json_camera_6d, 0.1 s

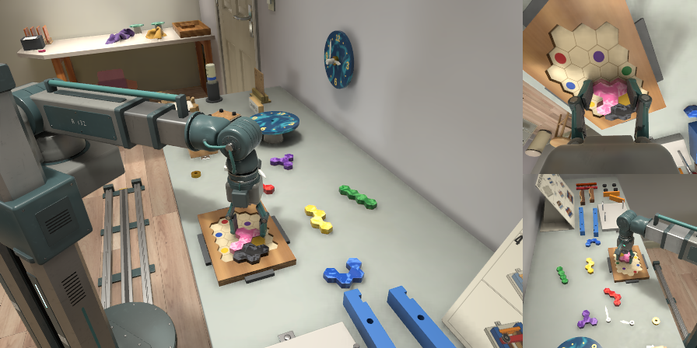R -29 125 867, 6 86 51, 98 6 -20, 56. Base. Camera 1497, -5 -86 -51
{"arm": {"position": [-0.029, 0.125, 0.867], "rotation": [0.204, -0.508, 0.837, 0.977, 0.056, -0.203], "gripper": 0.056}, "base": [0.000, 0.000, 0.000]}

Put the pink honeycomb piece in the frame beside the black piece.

{"arm": {"position": [-0.029, 0.127, 0.869], "rotation": [0.204, -0.508, 0.837, 0.977, 0.057, -0.204], "gripper": 0.046}, "base": [0.000, 0.000, 0.000]}
